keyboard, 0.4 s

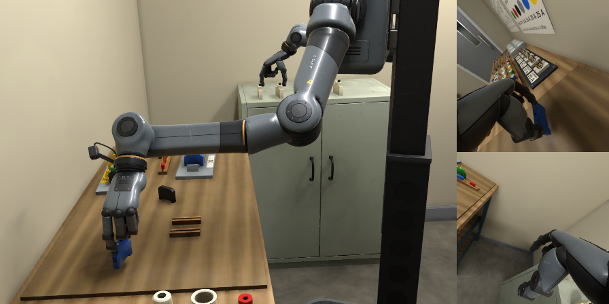R 167 373 1917, 0 100 1, -94 0 35, 47, tips 16 3 123, 27 89 125, 6 44 75, -13 40 67. L -235 467 837, -1 100 0, 7 0 100, 24, tips 15 -16 123, 26 -70 125, 6 -44 67, -13 -41 58. Base. Camera 546, -1 33 94, 100 5 0

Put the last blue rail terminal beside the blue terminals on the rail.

R> x1 L> d14 r39 w74 e11 x15 thumb 1 0 1 middle 0 0 -2 ring 0 -1 -1
